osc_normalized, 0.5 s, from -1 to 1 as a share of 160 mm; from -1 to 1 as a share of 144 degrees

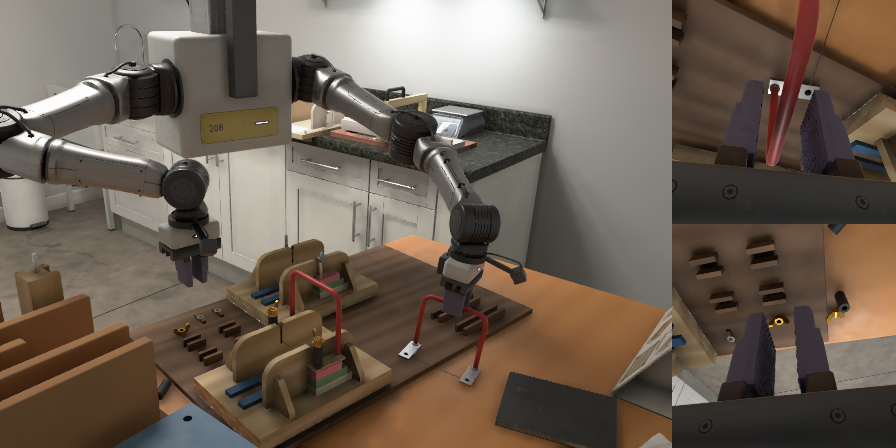R 437 -292 211, 0 0 -100, 8 -100 0, 18. L 686 142 132, -7 -7 -99, 38 -92 4, 30. Base. Camera 1378 -682 698, -74 56 -36, 60 80 3

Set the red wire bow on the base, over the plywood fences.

[0.000, 0.000, 0.000, 0.000, 0.000, 0.000, 0.62, 0.001, -0.002, -0.009, 0.000, -0.003, 0.000, 1.00, 0.000, 0.000, 0.000]
